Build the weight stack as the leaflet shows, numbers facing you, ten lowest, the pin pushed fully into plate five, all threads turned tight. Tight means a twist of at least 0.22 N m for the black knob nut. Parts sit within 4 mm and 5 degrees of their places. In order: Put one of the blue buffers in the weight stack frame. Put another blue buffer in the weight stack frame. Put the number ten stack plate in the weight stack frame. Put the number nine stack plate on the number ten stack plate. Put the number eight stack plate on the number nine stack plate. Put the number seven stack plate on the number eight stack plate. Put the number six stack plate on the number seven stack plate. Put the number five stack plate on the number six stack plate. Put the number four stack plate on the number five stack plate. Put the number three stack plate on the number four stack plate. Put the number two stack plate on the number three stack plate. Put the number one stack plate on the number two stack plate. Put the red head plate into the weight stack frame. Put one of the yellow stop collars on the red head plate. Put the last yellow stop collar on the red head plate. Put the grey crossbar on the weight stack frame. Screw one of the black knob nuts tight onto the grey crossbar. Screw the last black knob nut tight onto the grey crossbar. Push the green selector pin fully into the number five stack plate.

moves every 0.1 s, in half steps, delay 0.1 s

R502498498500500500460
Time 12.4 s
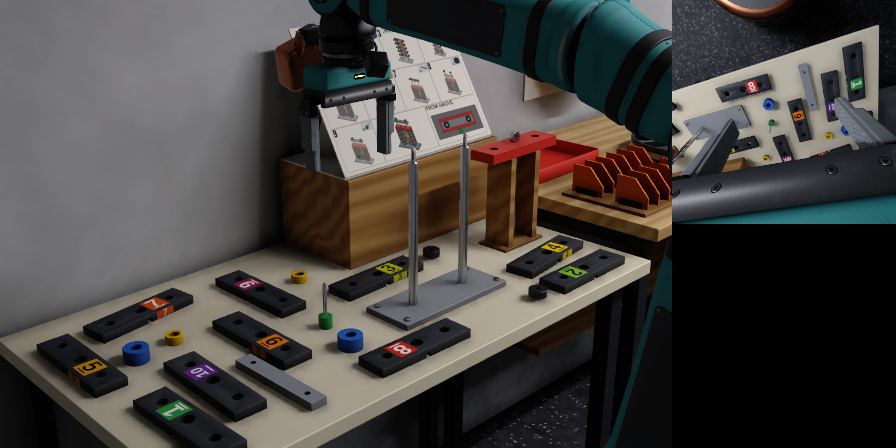C520 R502588550500600500421500438110

R502510506498504498460
R501530518496510496460
R502562538490518493472
R503590556486524491500
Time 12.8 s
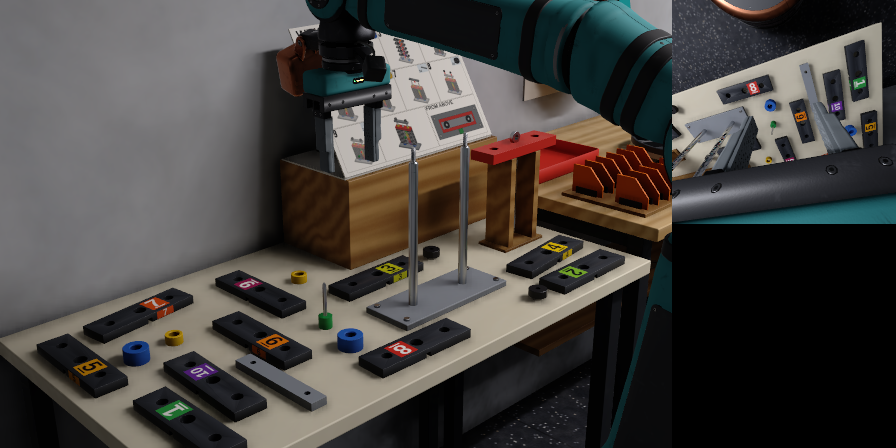C520 R502591551501600499419500441055

R504608570483530491500
R504618576483534491500
R504622576481536491500
R502622576481536491500
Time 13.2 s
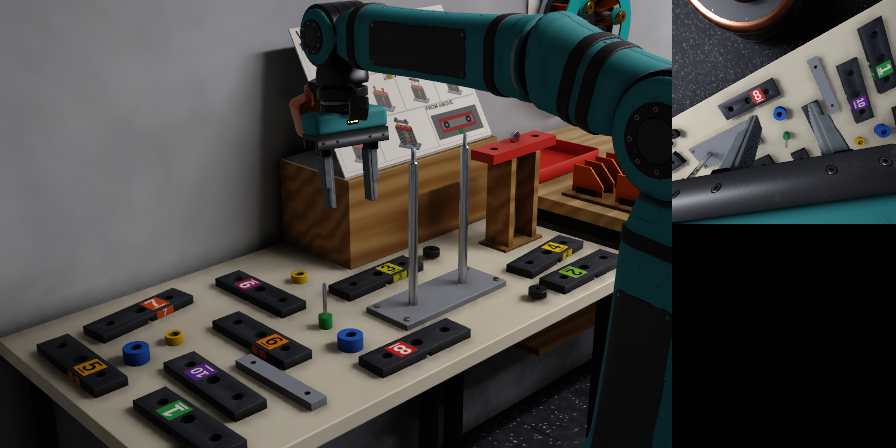C520 R502610563505599488410499456054

R502622576481534491500
R502620576480534493500
R502622576480534495500
R500622576478536495500
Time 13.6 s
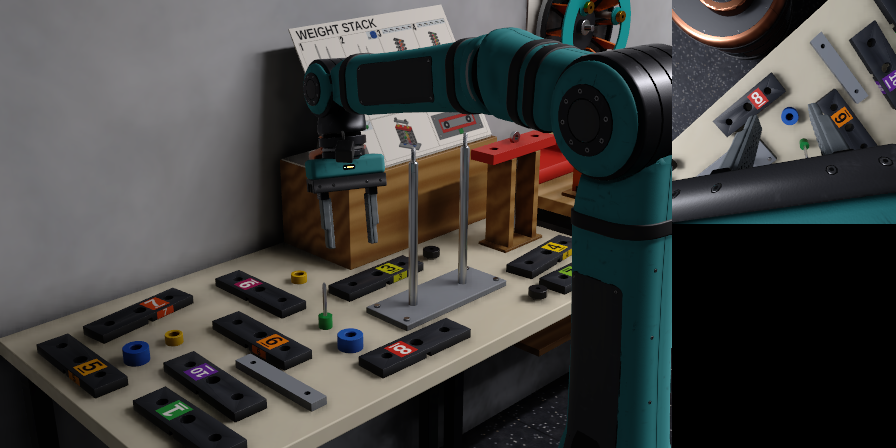C520 R502631577506596474403500476054

R498620576480536497500
R498616574480534497500
R498598564482528499500
R499578550486522499500
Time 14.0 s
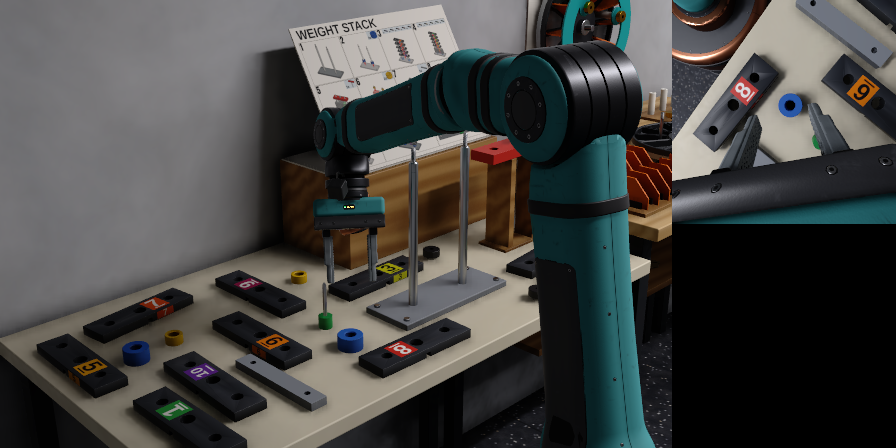C520 R502652590502592461400500497054

R498548532492514502500
R499522514
R500506502500504500500
hold
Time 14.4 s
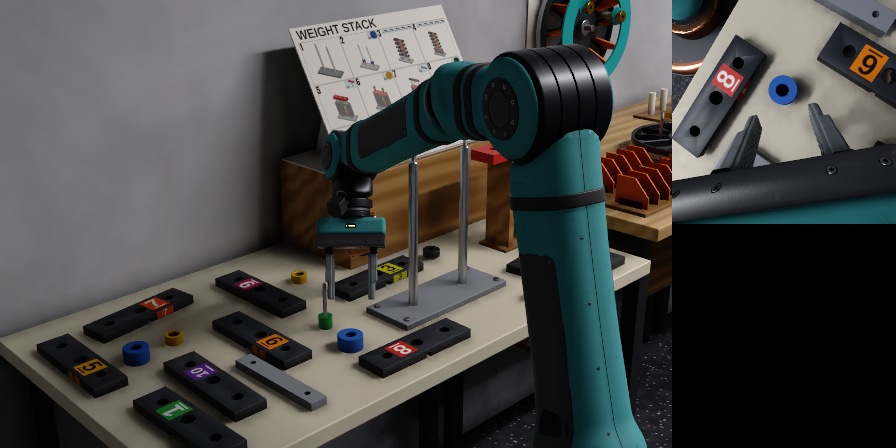C520 R502661596498590456400500505054

R500498498
hold
R499510484
R496530462
R495550446
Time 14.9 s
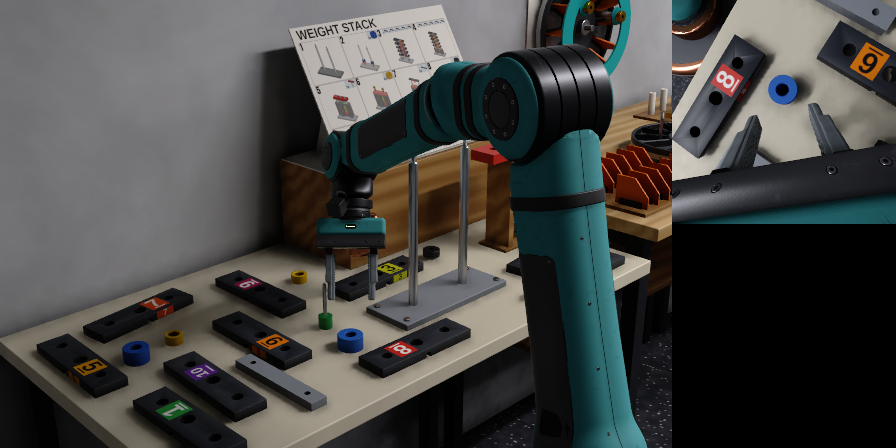C520 R502662595498590456400500506054

R495562442
R497558456
R498548474
R499532490
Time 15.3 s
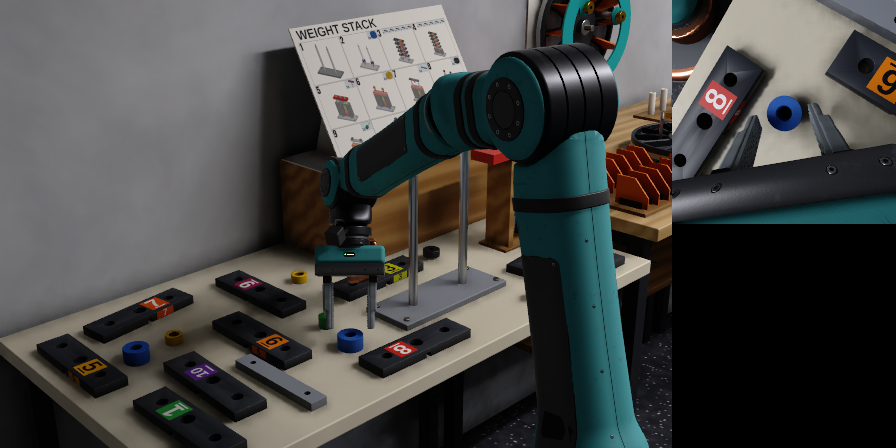C520 R501671587498590456400501506054

hold
hold
R502498500500500500460
R502498500500500500460
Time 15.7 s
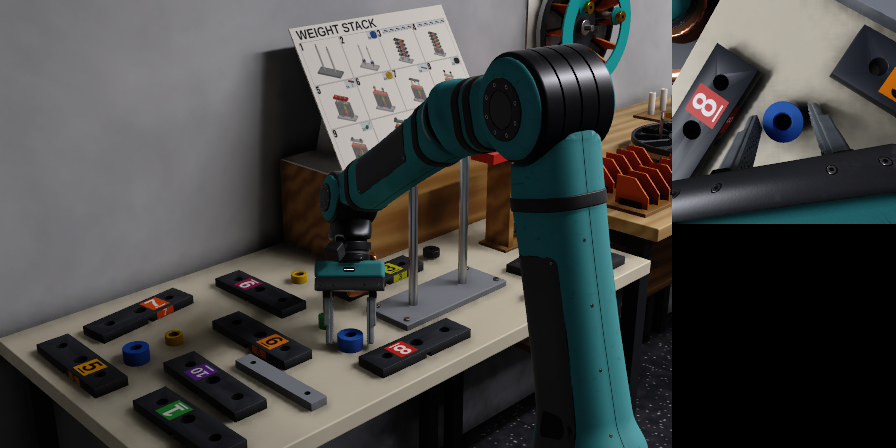C520 R501676586498590456400500506054

R500498500500500500460
R500498498
hold
hold
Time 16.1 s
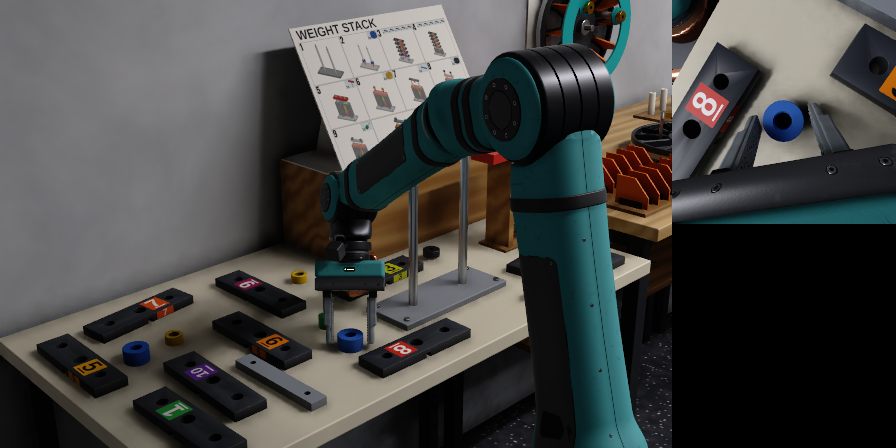C520 R501676586498590456400501506054

R500496498500500500460
R500496498500500500490
R500498498500500500490
R500498498500500500490
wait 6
R500496498
hold
hold
R500496498
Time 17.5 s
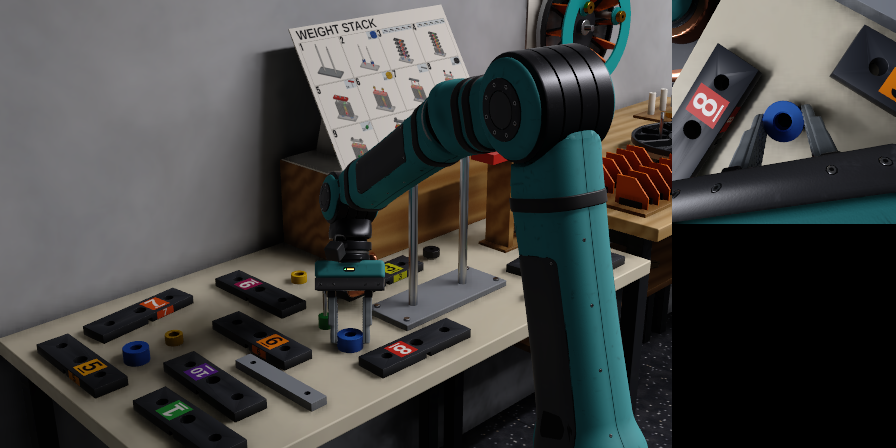C520 R501675586498590456400501506040

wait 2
R502494498
R502474498502498500500
R504450500504496500500
R508420504508488500500
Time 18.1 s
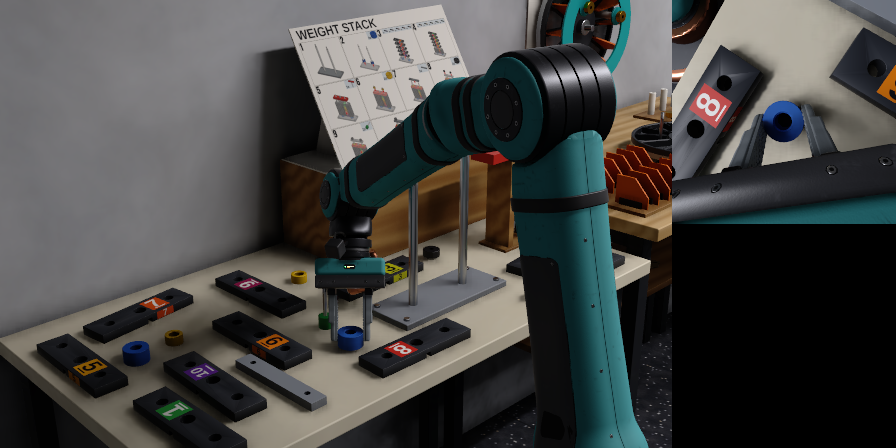C520 R501673586498590456400501505040

R513396511510480501500
R519376517514472501500
R521360521518466501500
R525352523522462501500
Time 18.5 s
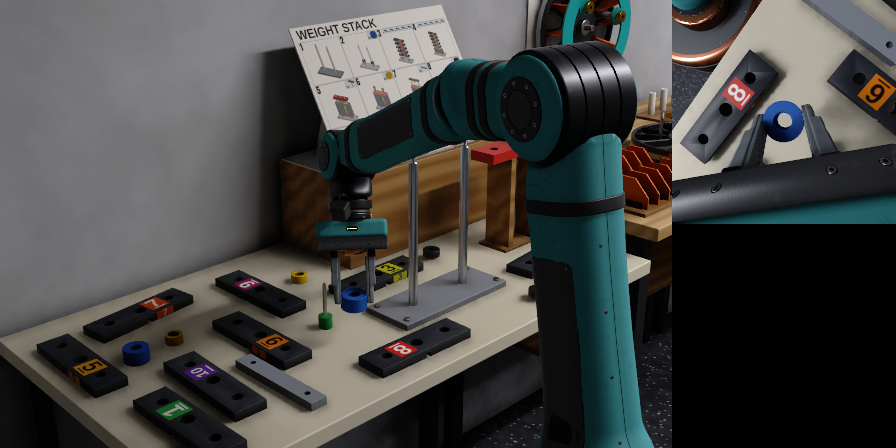C520 R503656588502593462400500493040

R525350525522460503500
R525350525522460505500
R524350527520458505500
R528354532518456505500
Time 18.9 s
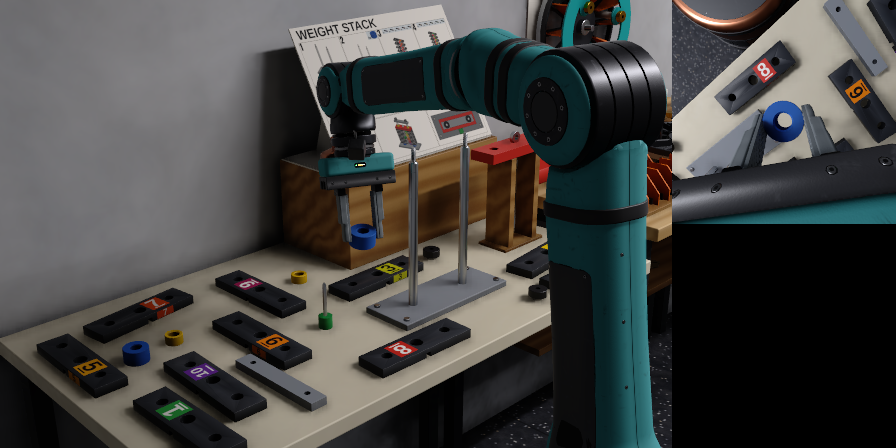C520 R507630593507597476405500470040

R536356540514454505500
R545364551508450504500
R554372561502448502500
R560394570494446496500
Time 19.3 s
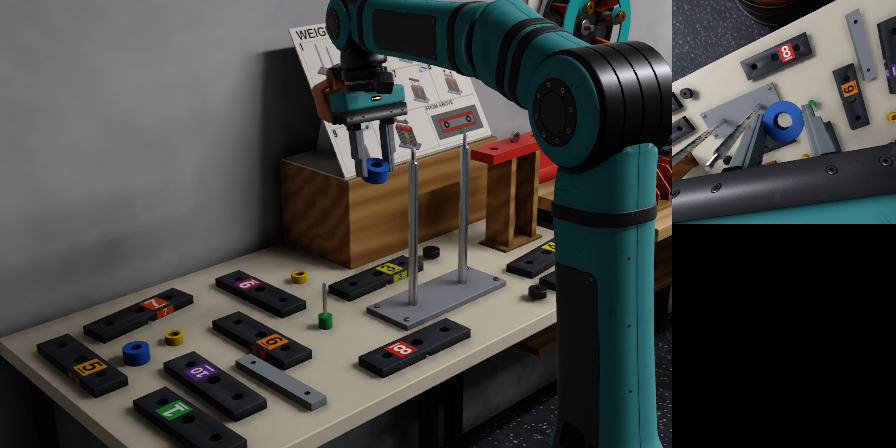C520 R513606600509599486417500445040

R564416574487448487500
R564458574477454475500
R562494570472462464500
R547526553474474466500
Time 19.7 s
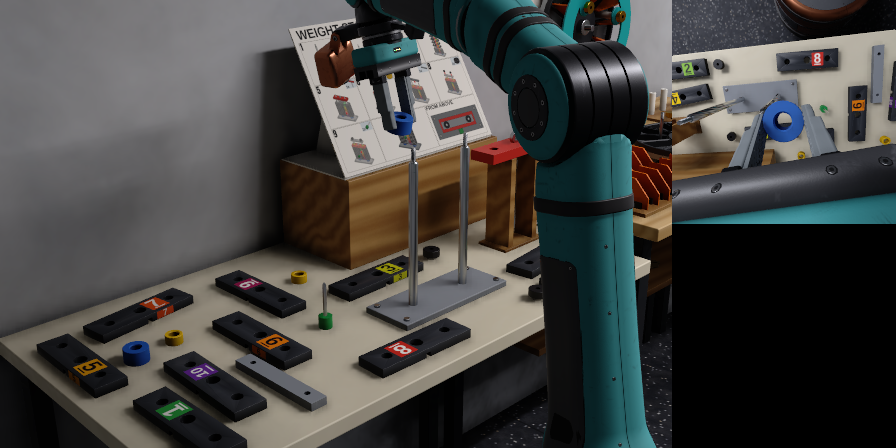C520 R524593612522596483437500422040

R530538532481484475500
R515530513
R506516502496496494500
hold
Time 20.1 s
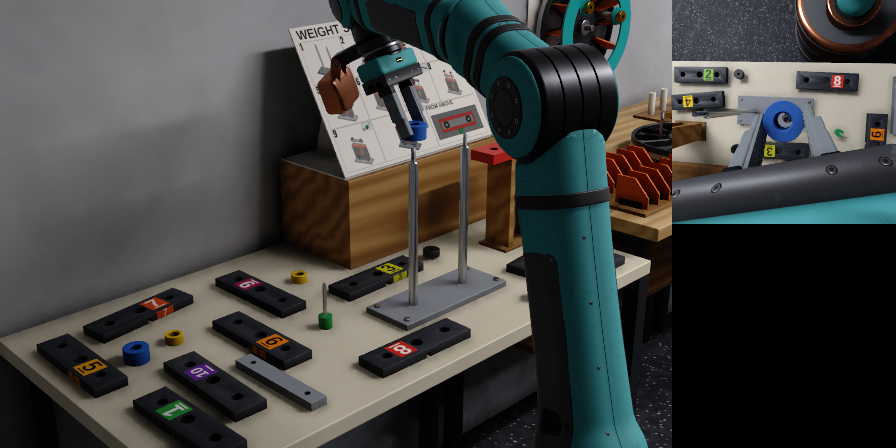C520 R529598618537590476445500417040

hold
hold
R500518498
R500538498
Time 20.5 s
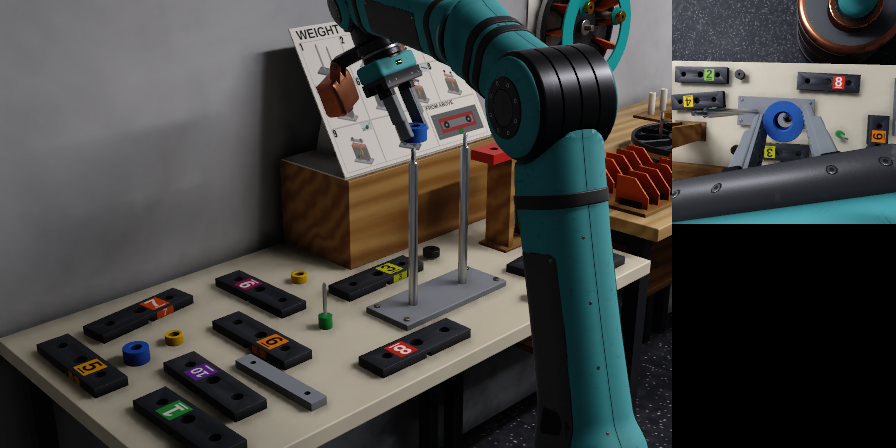C520 R529599619538589476445500416040

R500554498
R498560498
R498572498
R498586496502500500500
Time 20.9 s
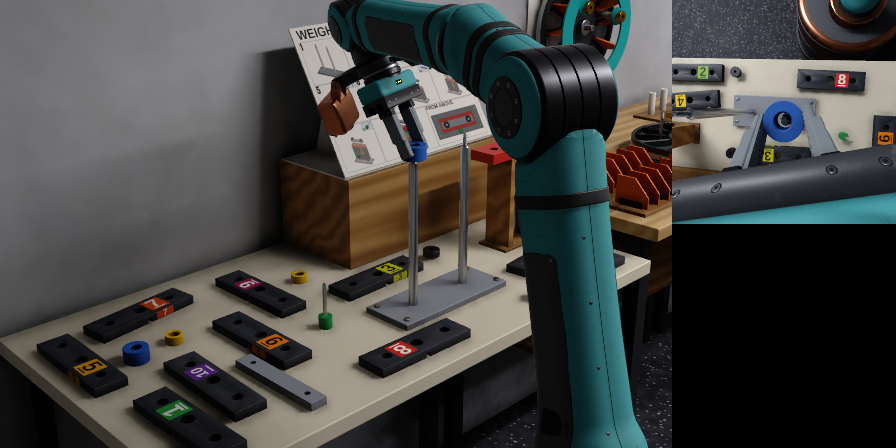C520 R529608619538589475445500416040

R500600496506498498500
R500610498510496497500
R500618498510494497500
R500626498
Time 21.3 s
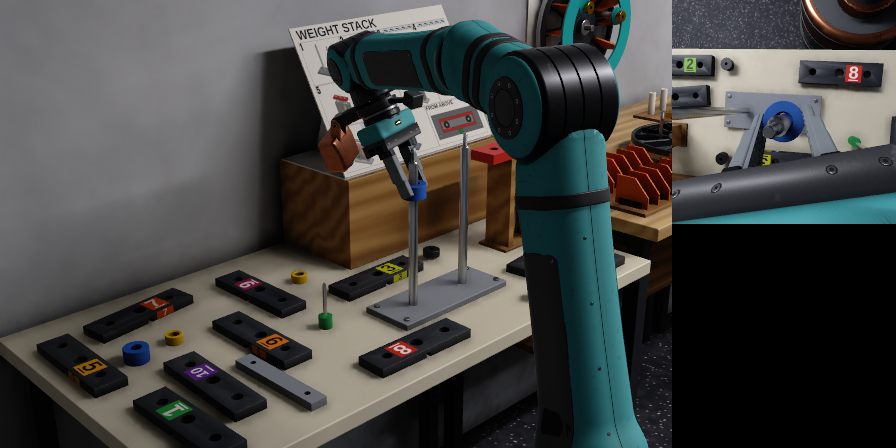C520 R529626619539589479446504416040

R500632498
R500634498
R500634498
R500628498
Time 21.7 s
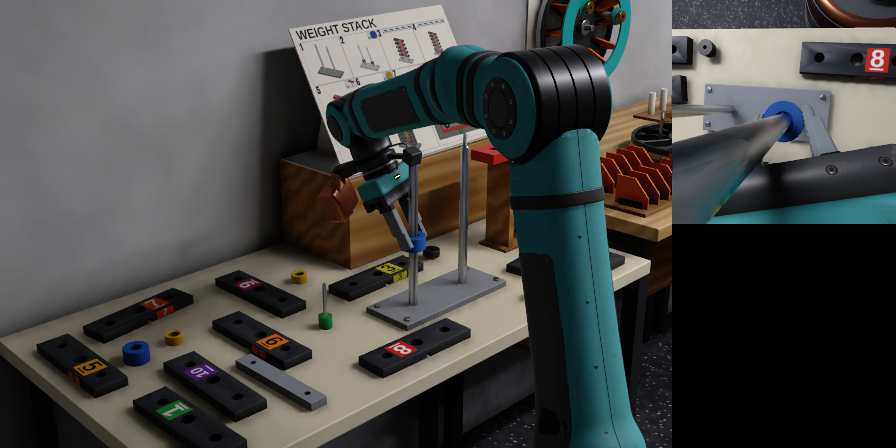C520 R529649619540589481447505415040

R500608498
R500584498
R500556498
R500540498
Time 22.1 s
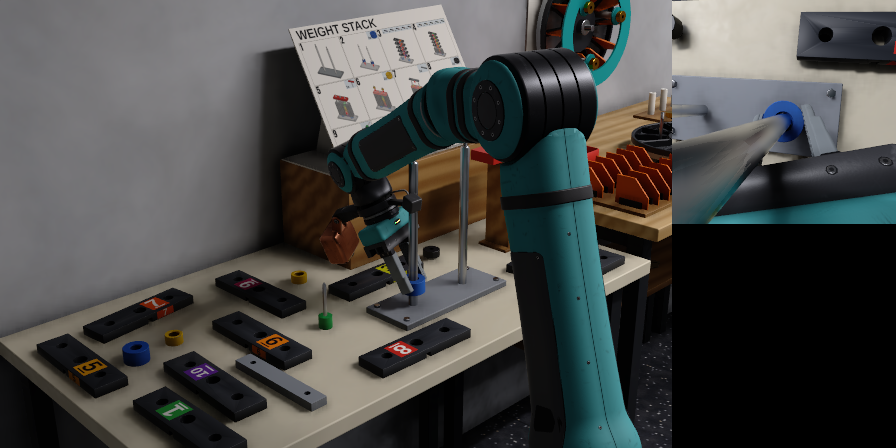C520 R529668619540590481447505415040

R500522498
hold
hold
hold
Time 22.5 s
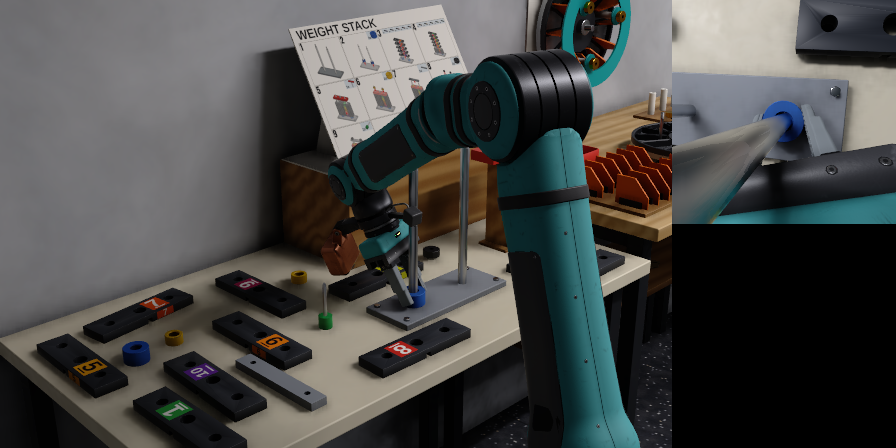C520 R529672619540590481447506415040

R500496498500500500516
hold
hold
hold
hold
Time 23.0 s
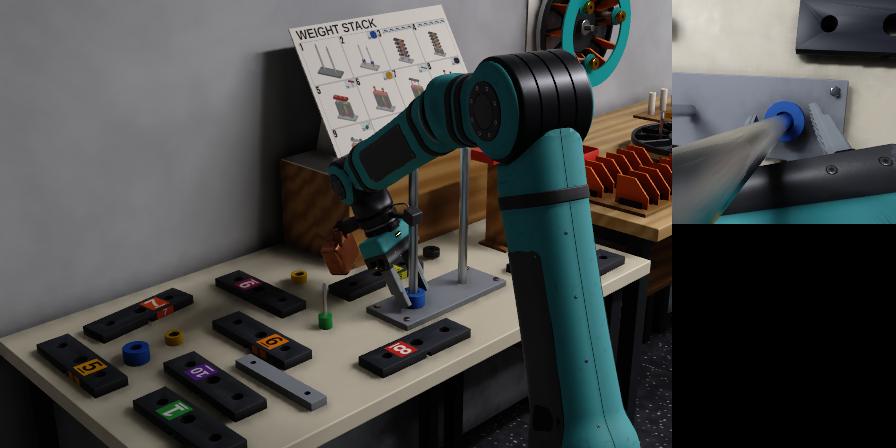C520 R529672619540590481447505415056

hold
R486478505
R469458514500498500497
R443438517500494500500
R423430514500488498500
R400424502498482498500
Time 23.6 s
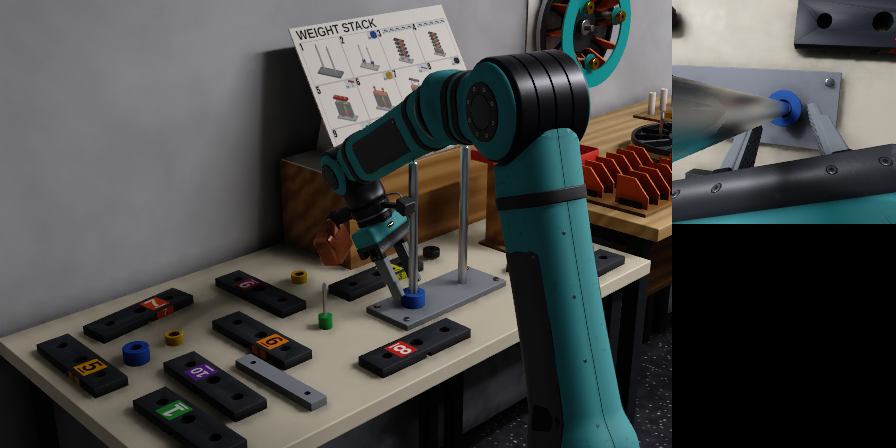C520 R525667621540590481448505415053

R380422493498474500500
R367428480496468500500
R360438468498466502500
R356456453498464502500
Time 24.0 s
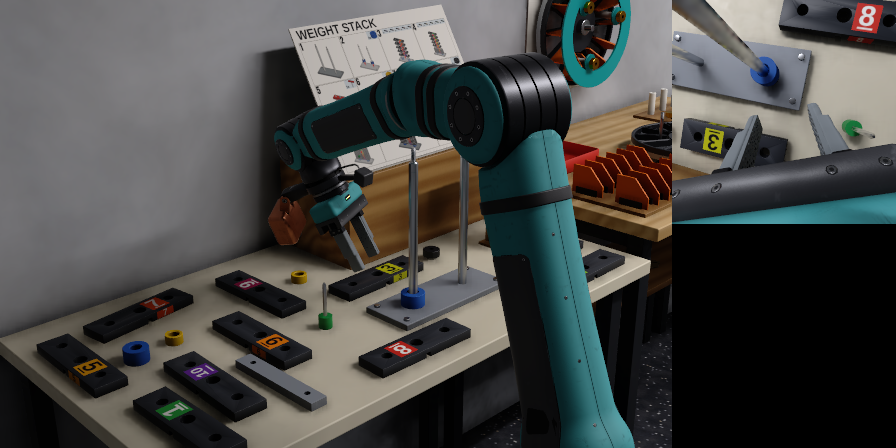C520 R506654621543589486461505408053

R357470444498462504500
R358486436498460504500
R358496432498458504500
R358504430498458504500
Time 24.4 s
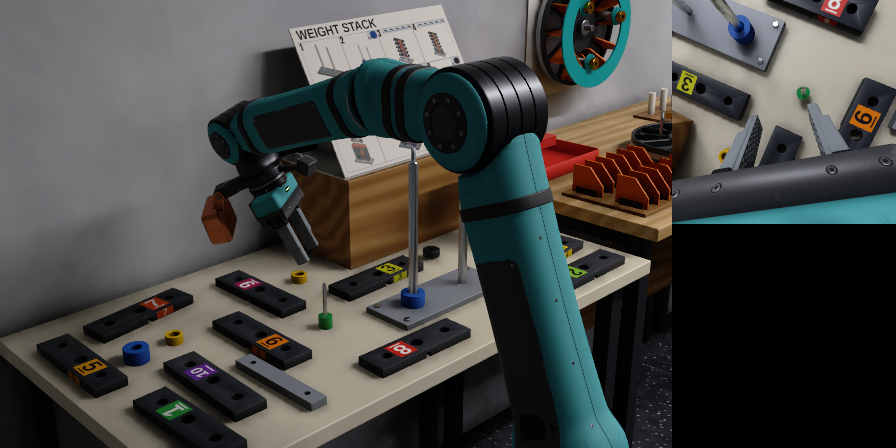C520 R481648612544590495482503402053

R358510430498460502500
R360516430498460502500
R362524428498462500500
R362528428498462500500
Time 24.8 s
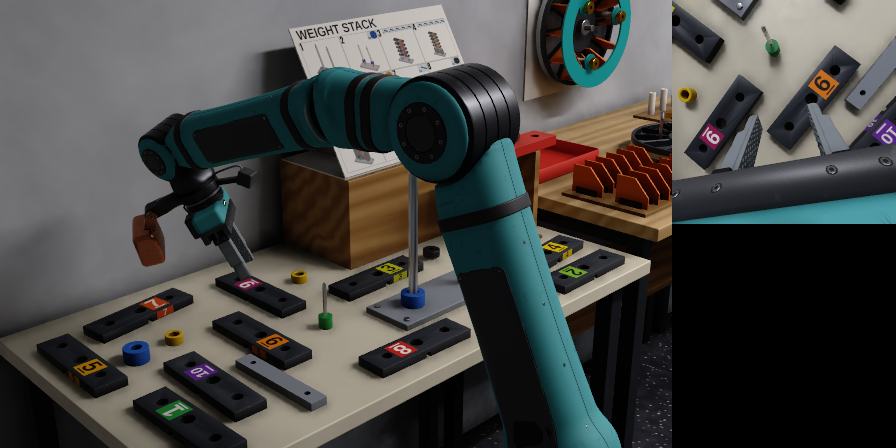C520 R456649600543590505507502400053

R364528428498462500500
R364528430498460500500
R372526434498462500500
R393522446498470500500
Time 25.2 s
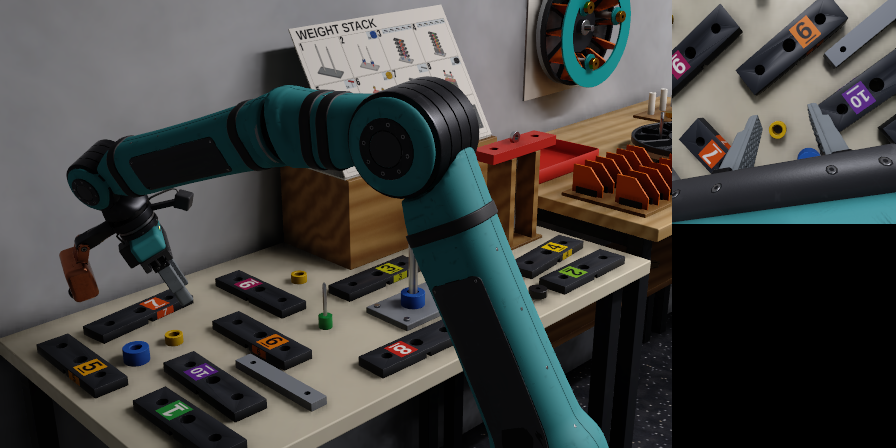C520 R432654588542590514530501405053

R420516459498478500500
R455508475500488502500
R483502489500494502500
R498498496
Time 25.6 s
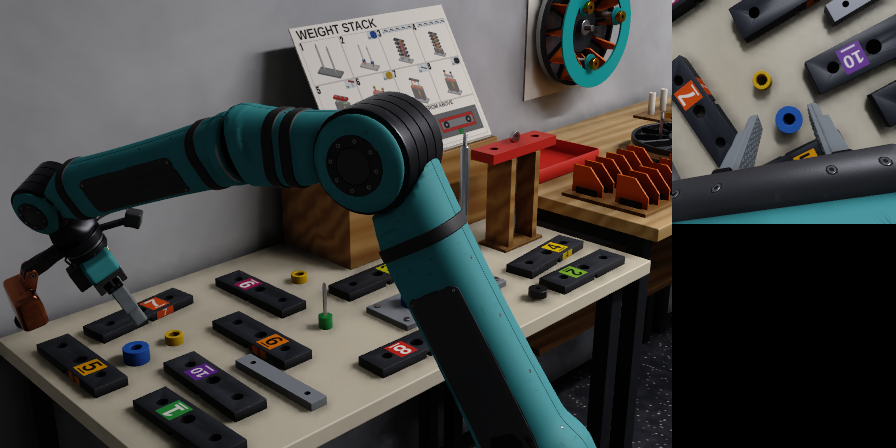C520 R416658580540590520544500410053

hold
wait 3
R504496502
hold
hold
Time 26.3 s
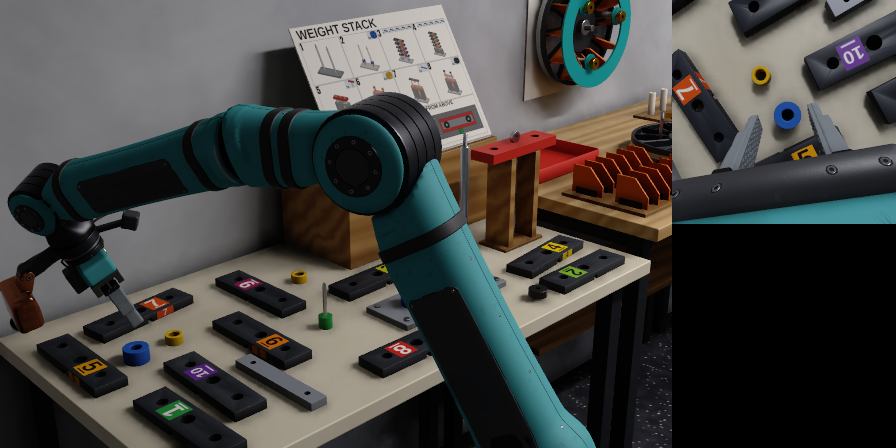C520 R416658580539590520545500411053

hold
hold
R504524500
R504552500
R504578500
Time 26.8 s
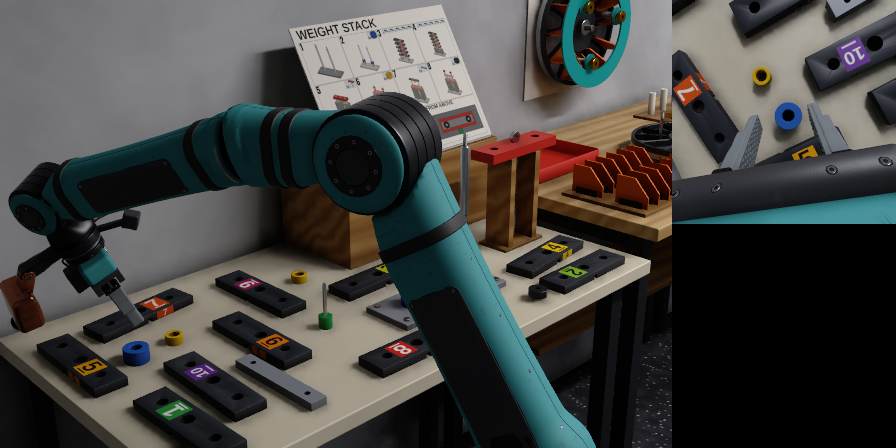C520 R416659580539590520545500411053

R504580500
R504566498
R504546498
R502524498
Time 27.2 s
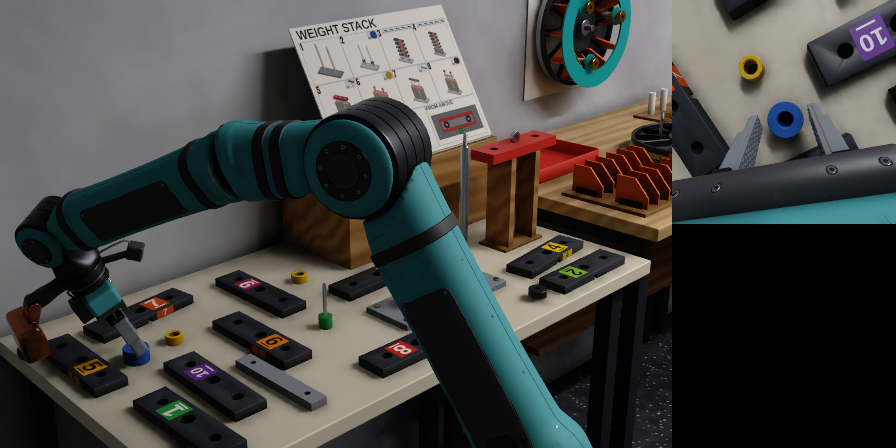C520 R416672580539590520545500411053

hold
R502500500
R502498500500500500460
R502496500500500500460
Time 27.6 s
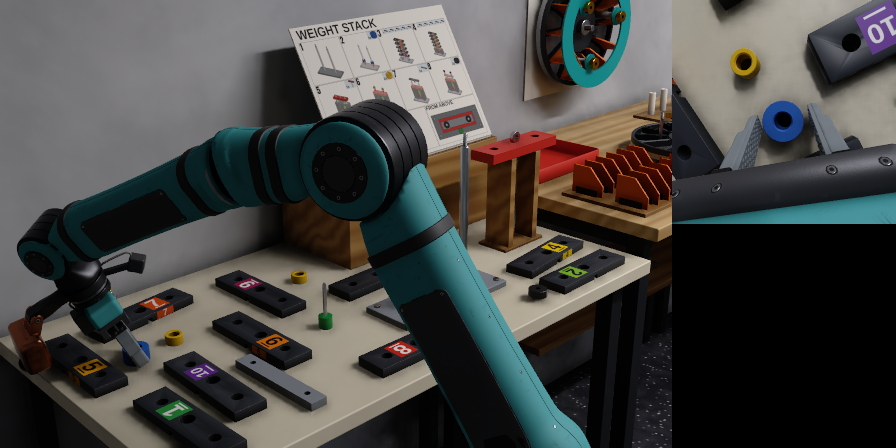C520 R416676580539590520545500411053

R502496500500500500460
R502496500500500500490
R502496500500500500490
R502498500500500500490
R502498500500500500490
hold
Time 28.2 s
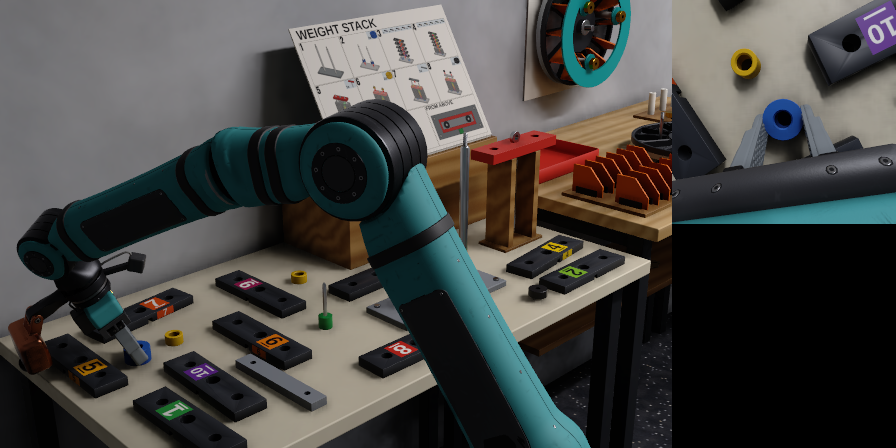C520 R416676580540590520545500411038

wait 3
R508472500
R516448505500498502500
R541420514500494502500
R567406526500490502500
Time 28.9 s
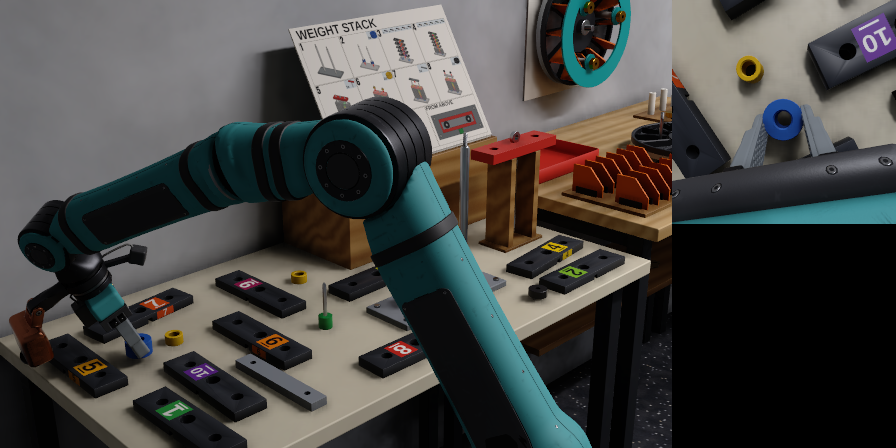C520 R418671580539590520545500411038

R590398537498486502500
R604392544498484502500
R611390547498482502500
R613390547498482502500
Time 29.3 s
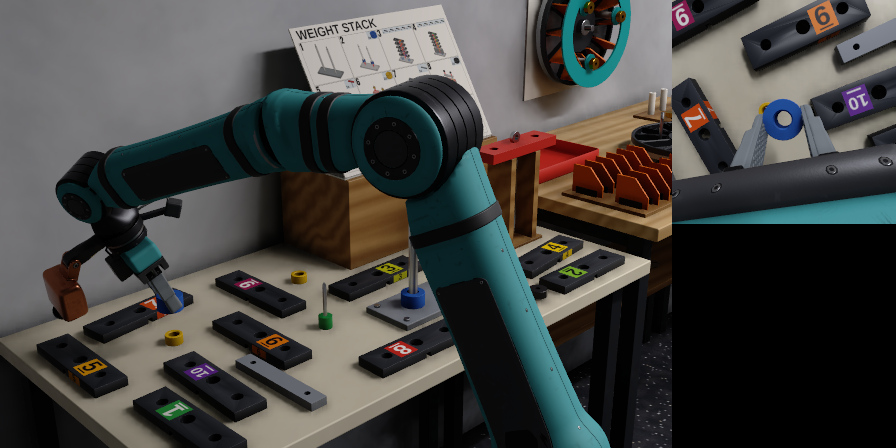C520 R433654587536591522553500415038

R613390547500482502500
R614390545500482502500
R614390545498482502500
R614390545498482502500
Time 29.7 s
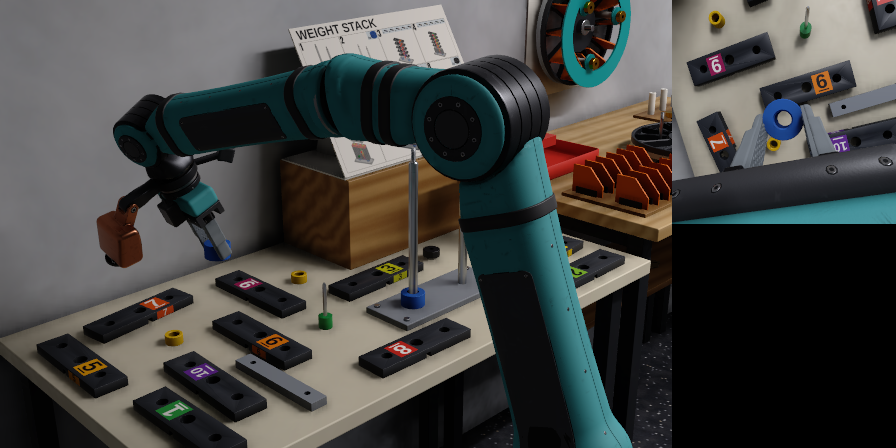C520 R452635595532591525562500421038

R613392547498484502500
R613394547498484502500
R617396549500482502500
R619400551500482502500
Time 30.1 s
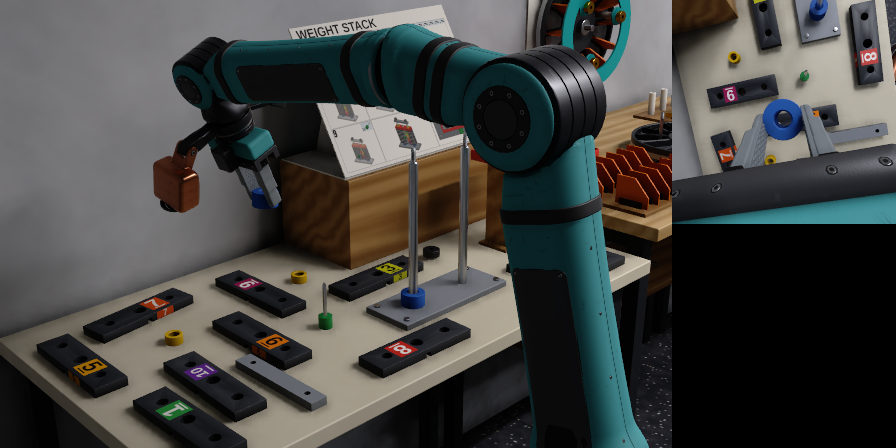C520 R471617603528592526570500428038

R625408553500480500500
R627412556502480498500
R631420558502480498500
R633426558504480498500
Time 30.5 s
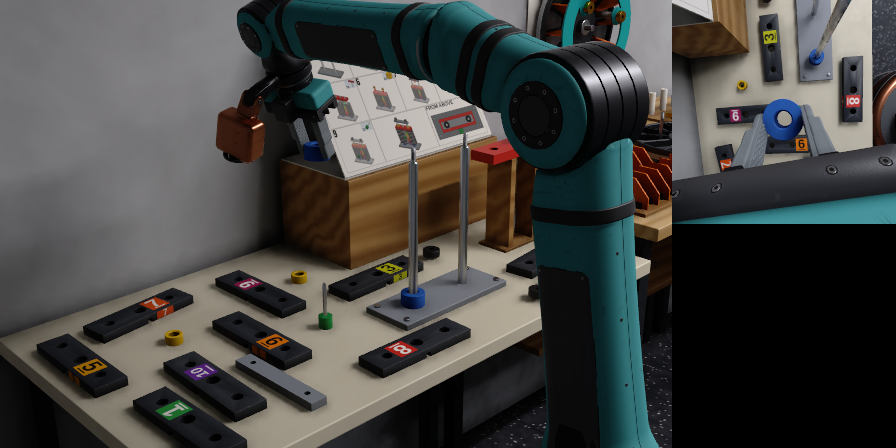C520 R492602613524593529578500437038

R635434560504480496500
R637440562504480496500
R638442564504480496500
R640450566506478496500
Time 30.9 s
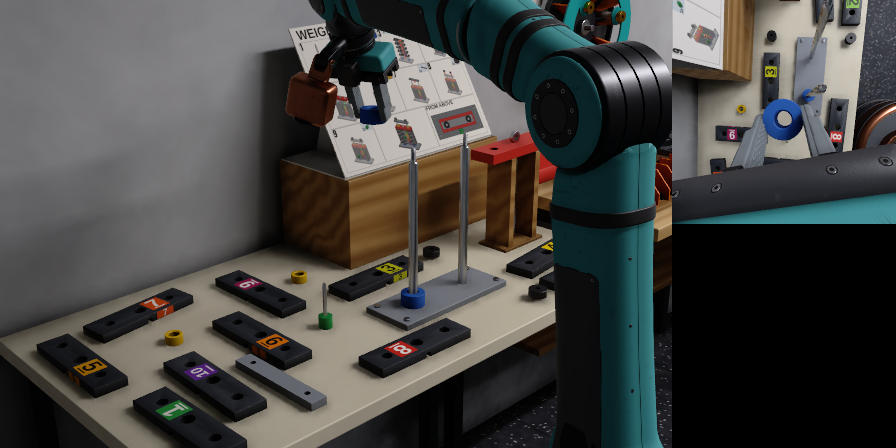C520 R515590623521592534585500448038

R640466566506478496500
R638492564506476496500
R629530560504478496500
R613562553504480498500
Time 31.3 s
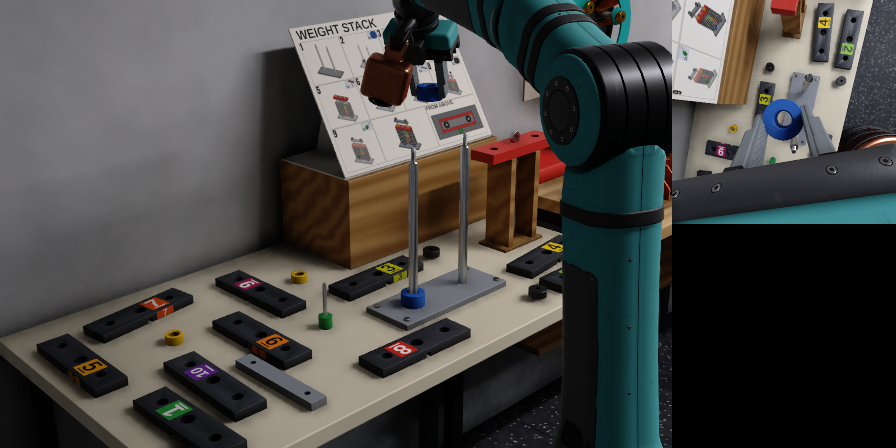C520 R539586635517591539592500460038

R580576539504484498500
R547570523
R520546507
hold
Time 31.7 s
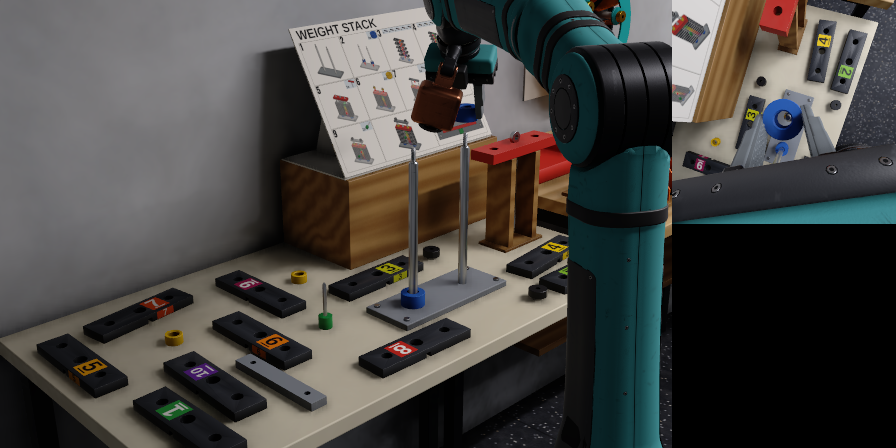C520 R553598642514590542595500468038

hold
R500498498
hold
hold
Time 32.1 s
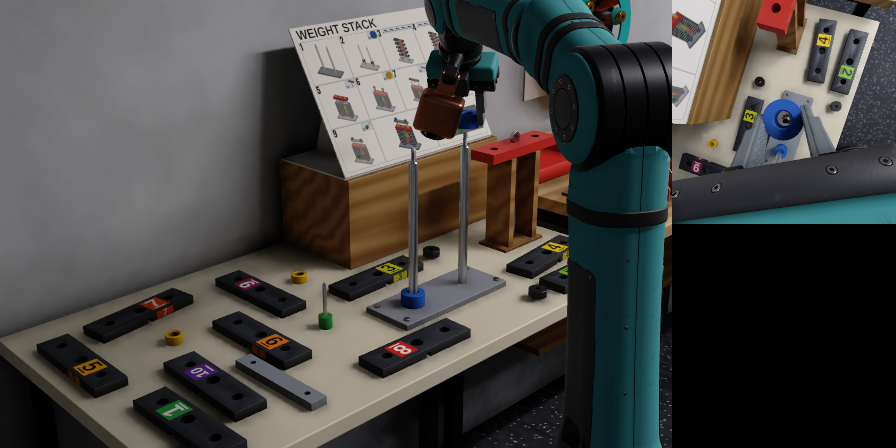C520 R553600642514590542595500468038

hold
R498496496
R496496494
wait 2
R498498498500498500500
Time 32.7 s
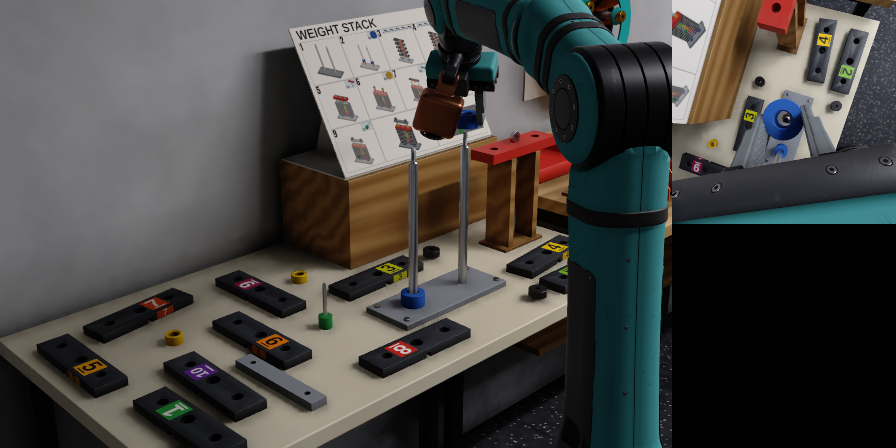C520 R553600641514590542595500468038

hold
hold
R500516496
R500536494
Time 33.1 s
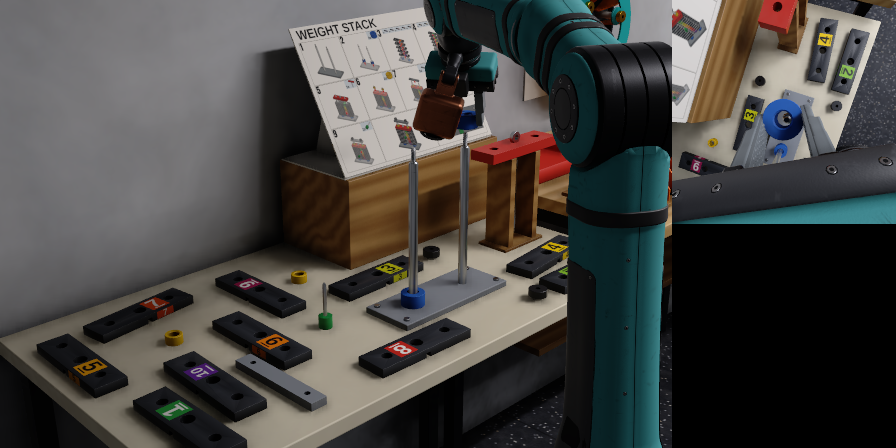C520 R552600642514590542595500469038

R500552494
R498560494
R498572496
R498586496500500502500
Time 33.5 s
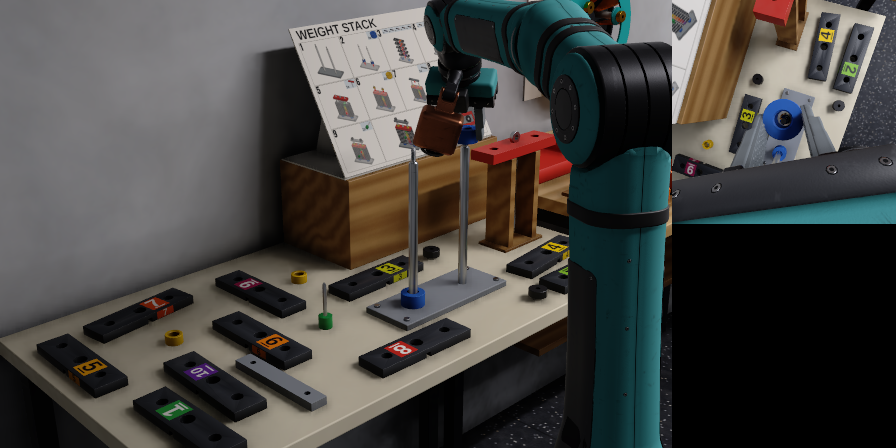C520 R553608641514590542595500469038

R500604498502498506500
R500612496503496510500
R500620496
R500626496502496506500
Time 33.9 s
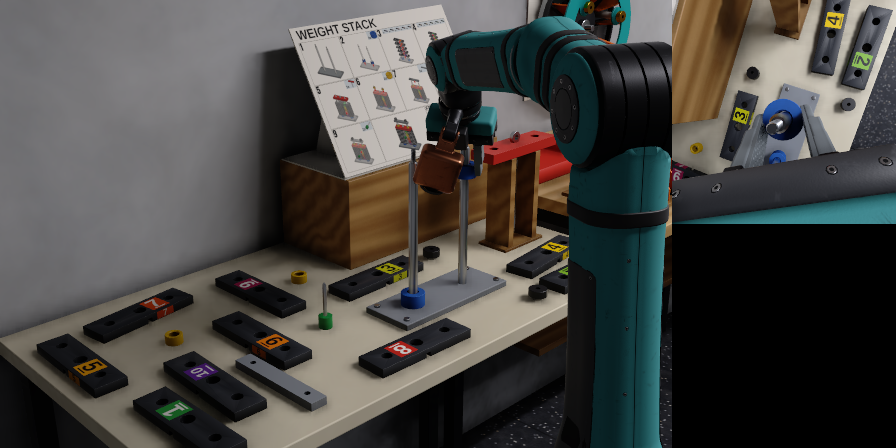C520 R552624641511590543595503470038

R500630498
R500632498
R500632498
R500628496
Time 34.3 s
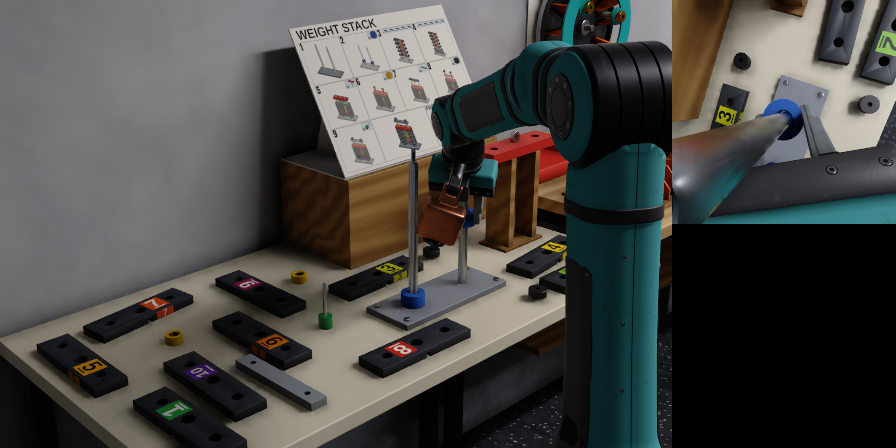C520 R552647641508590544596505471038

R500608496
R500584496
R500558496
R498540496500500502500
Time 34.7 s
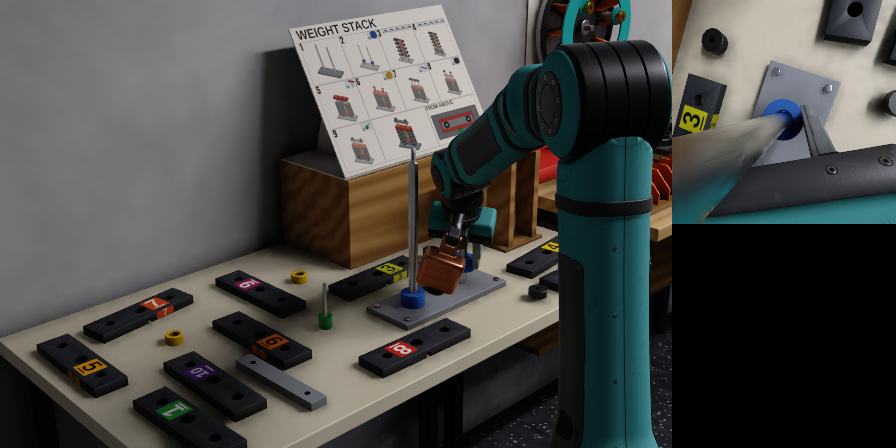C520 R552667641508590544596505471038

R500522498
hold
hold
R500498498
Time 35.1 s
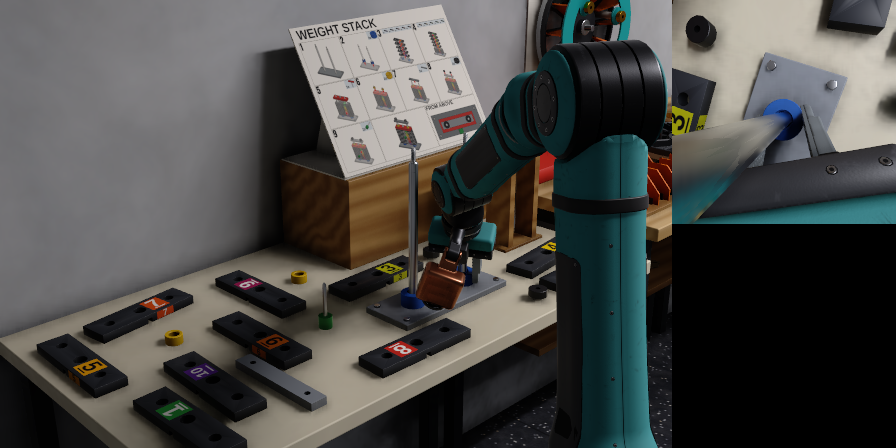C520 R552672641507590544596506471038

hold
hold
hold
R500498498500500500518
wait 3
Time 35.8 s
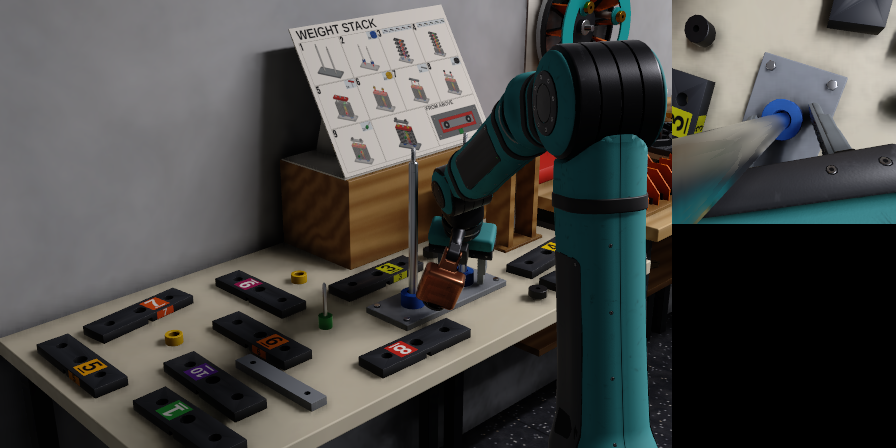C520 R552673641507590543596506471056

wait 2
R495478482
R490458461500502500510
R490440433500510500500
R493434413500520498500
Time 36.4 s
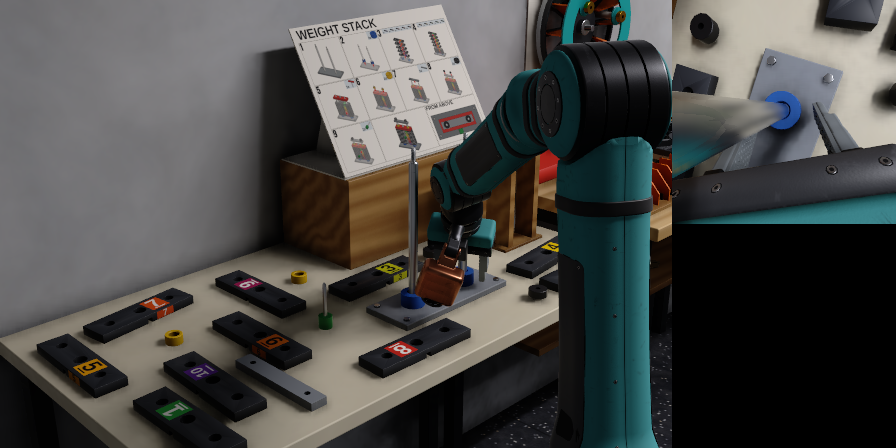C520 R551669637508590543595506471066

R495432387500536498500
R488432369500548498500
R462444364496562502500
R432460370492570504500
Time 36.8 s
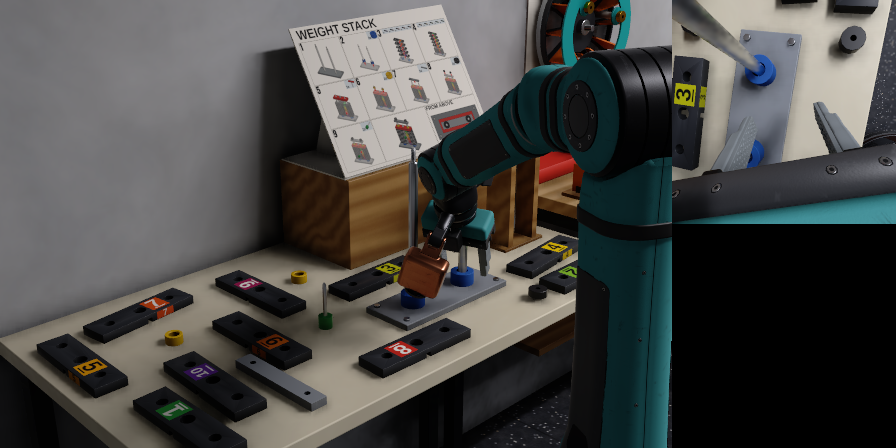C520 R550658618517590541587505451066

R399480384488576507500
R378492393487576509500
R366498400487576513500
R362500402489576515500
